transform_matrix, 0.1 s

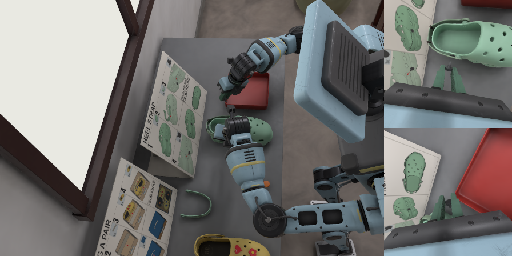R 534 -321 75, 41 2 -91, -80 -48 -37, 15. L 531 -101 108, 23 -31 -92, -95 12 -28, 15. Base. Camera 475 582 1341, 13 -51 -85, -99 -3 -13
right matrix: 0.443 -0.799 0.407 0.534 -0.879 -0.476 0.022 -0.321 0.176 -0.368 -0.913 0.075; gripper: 0.015
left matrix: -0.196 -0.952 0.234 0.531 -0.944 0.119 -0.308 -0.101 0.265 -0.281 -0.922 0.108; gripper: 0.015
base: 0.000 0.000 0.000

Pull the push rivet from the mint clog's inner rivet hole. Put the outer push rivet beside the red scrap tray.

right matrix: 0.622 -0.690 0.370 0.552 -0.741 -0.671 -0.006 -0.339 0.252 -0.271 -0.929 0.069; gripper: 0.000
left matrix: -0.202 -0.935 0.291 0.508 -0.955 0.122 -0.269 -0.057 0.216 -0.333 -0.918 0.095; gripper: 0.000
